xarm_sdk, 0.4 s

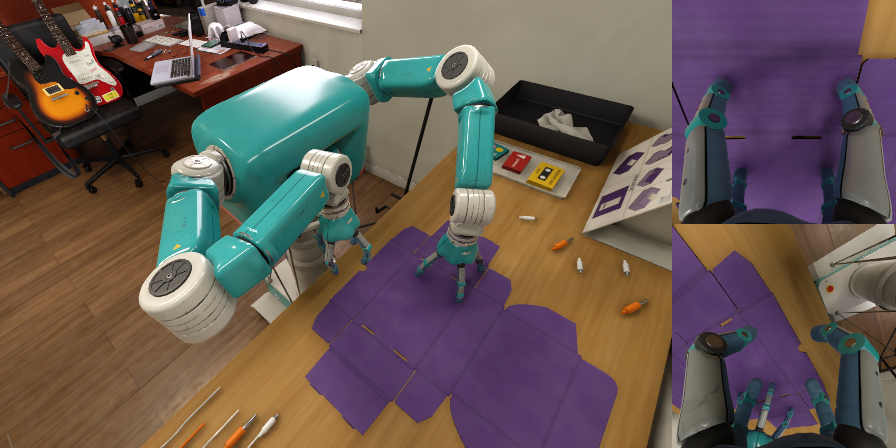R 338 -142 110, 15 0 -99, -28 96 -4, 76, tips 0 -45 123, 45 0 123, 0 45 123, -45 0 123. L 508 36 12, 0 0 -100, 70 71 0, 126, tips 0 74 123, 74 0 123, 0 -74 123, -74 0 123. Base. Camera 642 -446 672, -50 47 -73, 73 68 -6
right.set_servo_cartesian([337.9, -142.0, 109.8, -177.7, 8.1, -163.5])
right.set_gripper_position(513)
right.move_thumb(0.0, -44.8, 123.0)
right.move_index(44.6, 0.0, 123.1)
right.move_middle(0.0, 44.6, 123.1)
right.move_ring(-44.6, 0.0, 123.1)
left.set_servo_cartesian([508.2, 36.0, 12.1, -179.9, 0.1, 135.4])
left.set_gripper_position(850)
left.move_thumb(0.0, 73.7, 122.7)
left.move_index(73.6, 0.0, 122.8)
left.move_middle(0.0, -74.3, 122.5)
left.move_ring(-74.2, 0.0, 122.6)
base.move(0.0, 0.0, 0.0)

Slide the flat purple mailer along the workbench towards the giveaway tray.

right.set_servo_cartesian([338.7, -141.4, 110.0, -177.6, 8.0, -163.5])
right.move_thumb(0.0, -44.4, 122.6)
right.move_index(44.3, 0.0, 123.2)
right.move_middle(0.0, 44.3, 123.1)
right.move_ring(-44.3, 0.0, 123.2)
left.set_servo_cartesian([502.9, 95.4, 2.9, -178.7, -0.1, 135.5])
left.set_gripper_position(806)
left.move_thumb(0.0, 70.8, 124.5)
left.move_index(70.5, 0.0, 123.8)
left.move_middle(0.0, -71.9, 123.6)
left.move_ring(-71.1, 0.0, 123.6)
